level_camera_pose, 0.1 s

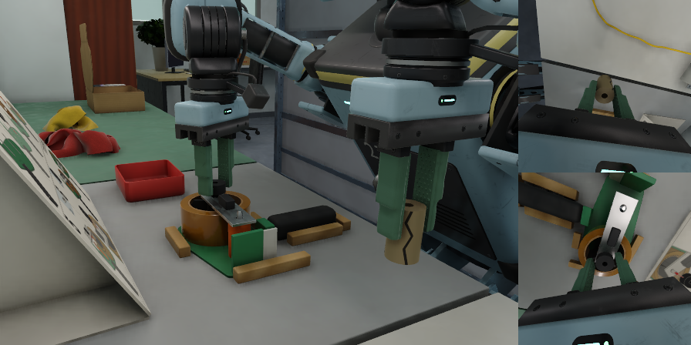R -62 197 597, 1 100 -1, -52 0 -85, 38. L 130 147 348, -1 100 0, -88 -1 -47, 29. Base. Camera 279, 0 29 96, 100 -1 0
R484549399501600499448500415038 L533537337499600500412499453029 B500500500

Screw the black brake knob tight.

R484547399501600500484500401038 L533537337499600500412499453000
